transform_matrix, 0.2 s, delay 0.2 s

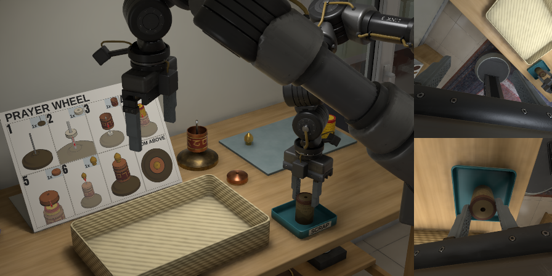R 403 -167 69, 0 0 -100, -97 24 0, 44. L 552 283 433, 0 0 -100, 0 -100 0, 110. Base. Camera -10 1209 982, 39 -79 -47, -90 -44 -1
right matrix: -0.236 -0.972 0.000 0.403 -0.972 0.236 0.004 -0.167 -0.003 0.001 -1.000 0.069; gripper: 0.044
left matrix: 1.000 0.000 -0.001 0.552 0.000 -1.000 -0.001 0.283 -0.001 0.001 -1.000 0.433; gripper: 0.110
base: 0.000 0.000 0.000

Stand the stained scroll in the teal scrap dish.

right matrix: -0.237 -0.972 0.004 0.402 -0.972 0.237 -0.004 -0.167 0.002 -0.005 -1.000 0.068; gripper: 0.061
left matrix: 1.000 0.000 -0.001 0.552 0.000 -1.000 0.000 0.283 -0.001 0.000 -1.000 0.433
